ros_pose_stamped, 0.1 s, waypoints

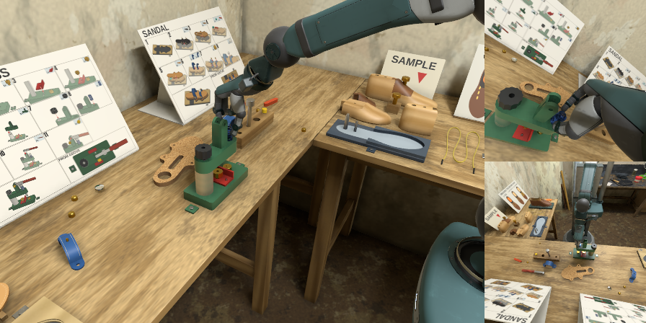R 628 -46 140, 3 10 -99, 97 -25 0, 14, tips 15 26 124, 15 66 125, 7 44 66. Base. Camera 217 602 554, 41 -73 -55, -86 -51 3
pose: {position: {x: 0.6279, y: -0.0464, z: 0.1400}, orientation: {x: -0.790, y: -0.611, z: -0.041, w: 0.032}}
gripper: {position: 0.0138}
thumb: {thumb_x: 0.0152, thumb_y: 0.0262, thumb_z: 0.1237}
index: {index_x: 0.0154, index_y: 0.0664, index_z: 0.1248}
middle: {middle_x: 0.0066, middle_y: 0.0436, middle_z: 0.0658}
base: {forward: 0.0000, left: 0.0000, turn_left: 0.000}

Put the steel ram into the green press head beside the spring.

pose: {position: {x: 0.6281, y: -0.0463, z: 0.1644}, orientation: {x: -0.791, y: -0.610, z: -0.041, w: 0.028}}
gripper: {position: 0.0163}
thumb: {thumb_x: 0.0151, thumb_y: 0.0244, thumb_z: 0.1242}
index: {index_x: 0.0154, index_y: 0.0688, index_z: 0.1252}
middle: {middle_x: 0.0066, middle_y: 0.0437, middle_z: 0.0706}
base: {forward: 0.0003, left: 0.0000, turn_left: 0.000}
